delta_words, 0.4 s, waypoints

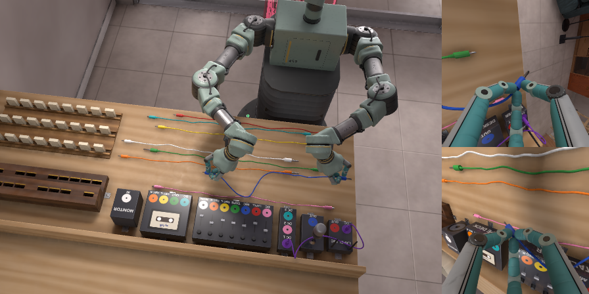R -12 1415 697, -43 90 -3, 77 35 -54, 6, tips 0 -15 146, 9 2 144, -8 1 143. L 451 1407 682, 49 87 -7, 84 -46 28, 8, tips 0 20 147, 8 -2 143, -8 -2 143. Base. Camera 1511, 1 87 50, 100 -1 0

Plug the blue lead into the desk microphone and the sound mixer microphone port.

R right 142 up 38 near 33 tipnear 18 cw 17 tipright 17 close 6t500500501i490499495m510499495 L right 27 up 54 near 2 tipnear 11 ccw 13 tipleft 17 close 8t500500500i491501495m509501495 B500500500
